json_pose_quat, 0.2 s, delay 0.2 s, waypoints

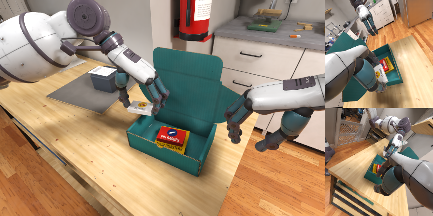R 599 -253 155, 0 14 -99, 1 99 14, 30, tips 21 33 153, 30 83 154, 6 83 154. L 617 40 140, 0 1 -100, -19 98 1, 70, tips 22 -11 153, 30 -102 154, 6 -102 155. Base. Camera 298 -212 441, 68 39 -62, 47 -88 -3
{"right": {"position": [0.599, -0.253, 0.155], "rotation": [0.000, -0.003, -0.997, -0.072], "gripper": 0.030, "thumb": [0.021, 0.033, 0.153], "index": [0.030, 0.083, 0.154], "middle": [0.006, 0.083, 0.154]}, "left": {"position": [0.617, 0.040, 0.140], "rotation": [0.001, -0.097, 0.995, 0.007], "gripper": 0.070, "thumb": [0.022, -0.011, 0.153], "index": [0.030, -0.102, 0.154], "middle": [0.006, -0.102, 0.155]}, "base": [0.000, 0.000, 0.000]}

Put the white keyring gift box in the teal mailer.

{"right": {"position": [0.599, -0.253, 0.156], "gripper": 0.029, "index": [0.030, 0.084, 0.154], "middle": [0.006, 0.082, 0.154]}, "left": {"position": [0.625, -0.024, 0.133], "rotation": [0.002, -0.090, 0.996, 0.003], "gripper": 0.055, "thumb": [0.022, -0.023, 0.152], "index": [0.029, -0.095, 0.154], "middle": [0.006, -0.097, 0.154]}}
